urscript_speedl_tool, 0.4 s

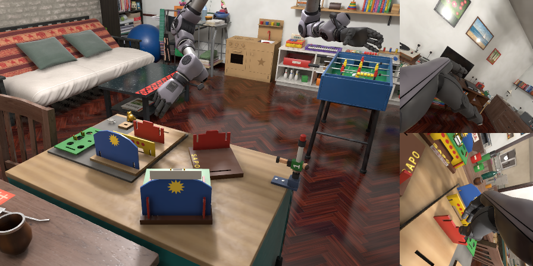R -141 513 1154, -46 87 18, -35 1 -94, 17, tips 15 31 125, 22 63 125, 5 63 125, -11 40 66, -27 38 59. L 618 230 1220, -26 18 -95, -93 21 29, 96, tips 15 12 123, 26 -105 124, 5 -106 125, -16 -106 122, -40 -102 103. Base. Camera 1443, 1 46 89, 100 -2 0

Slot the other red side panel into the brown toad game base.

speedl(in_tool([-0.084, 0.017, 0.111, 0.12, 0.01, 0.24]), a=5) # right
rq_move(210) # right
set_thumb([0.000, 0.000, 0.000]) # right
set_index([0.000, 0.000, 0.000]) # right
set_middle([0.000, 0.000, 0.000]) # right
set_ring([0.000, 0.000, 0.000]) # right
set_little([0.000, 0.000, 0.000]) # right
speedl(in_tool([0.000, 0.000, 0.000, 0.00, 0.00, 0.00]), a=5) # left
rq_move(0) # left
set_thumb([0.000, 0.000, 0.000]) # left
set_index([0.000, 0.000, 0.000]) # left
set_middle([0.000, 0.000, 0.000]) # left
set_ring([0.000, 0.000, 0.000]) # left
set_little([0.000, 0.000, 0.000]) # left
set_base([0.000, 0.000, 0.000])
